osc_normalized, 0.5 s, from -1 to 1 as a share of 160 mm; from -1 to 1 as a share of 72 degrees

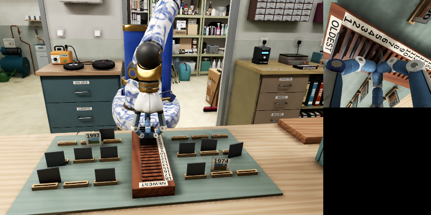R 465 5 69, 8 -2 -100, 100 -2 8, 1, tips 0 -11 132, 6 5 132, -6 5 131. Base. Camera 1072 -52 414, -92 15 -37, 15 99 2

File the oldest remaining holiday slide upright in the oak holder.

[0.001, 0.001, 0.016, 0.000, 0.000, 0.000, 0.91, 0.000, -0.061, 0.026, 0.062, 0.040, 0.036, -0.056, 0.036, 0.035, 0.000, 0.000, 0.000]
